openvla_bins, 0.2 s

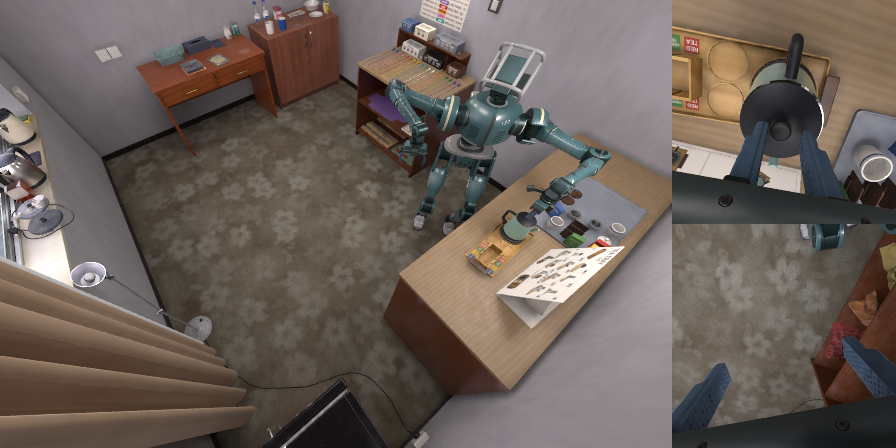R 415 -343 1513, 3 54 84, 95 23 -18, 110. L 938 -44 1320, 2 54 84, 81 -50 30, 32. Base. Camera 1298, -3 -54 -84

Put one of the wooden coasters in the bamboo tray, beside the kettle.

128 128 128 128 128 128 255 151 109 124 128 123 121 162 128 128 128
